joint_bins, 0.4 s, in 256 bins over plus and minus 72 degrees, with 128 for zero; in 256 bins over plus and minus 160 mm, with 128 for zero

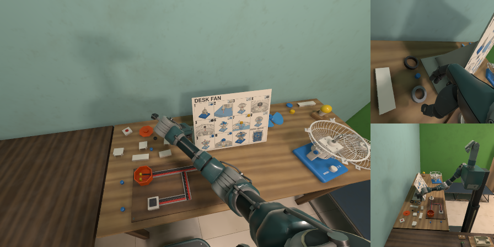R joints 33 6 -39 75 -13 -97 87, 600 -86 66, 1 0 -100, 57 -82 0, 59, tips 15 10 124, 24 84 125, 7 84 125, -10 40 66, -21 39 59. Torso joints 808. Base. Camera 131 -16 726, 65 -12 -75, -19 -98 0

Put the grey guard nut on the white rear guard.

129 125 130 122 127 127 133 158 128 128 128 128 128 128 128 128 128 128 128 128 128 128 128 128 128 128 128
